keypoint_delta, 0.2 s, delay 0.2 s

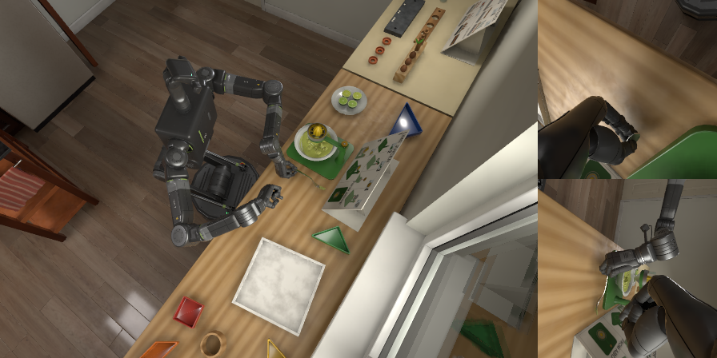R -45 1205 433, 76 65 7, -12 4 99, 0, tips 21 44 80, 17 48 124, 6 43 75, -10 40 67, -22 39 60. L 15 1356 630, 77 62 15, 38 -63 67, 0, tips 14 -37 124, 23 -49 125, 5 -53 126, -10 -43 56, -22 -42 51. Base. Camera 1387, -7 92 40, 100 8 0

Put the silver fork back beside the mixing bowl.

R500500500500500500500500500t500500500i500501500m500500500r500500499l500500500 L500500500504492507495506493t500505500i501490500m500492500r500501501l501501501 B500500500
